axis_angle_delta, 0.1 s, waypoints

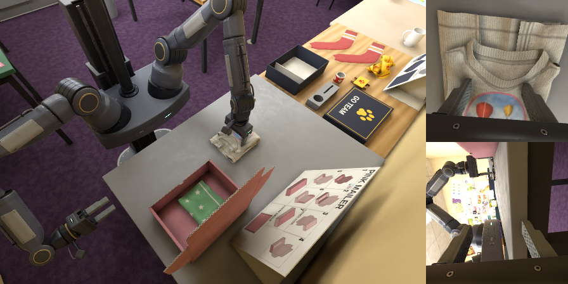R 354 -342 24, 0 100 -5, 0 -5 -100, 69. L 462 212 22, 0 0 -100, -100 0 0, 70. Base. Camera 789 -251 832, -39 39 -83, 68 73 2

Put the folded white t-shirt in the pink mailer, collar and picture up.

right position: 0.0 0.0 0.0; rotation: -0.98 0.16 0.14 0.7
left position: -1.7 -0.8 -0.1; rotation: 0.14 0.01 0.99 0.1
base: 0.0 0.0 0.0
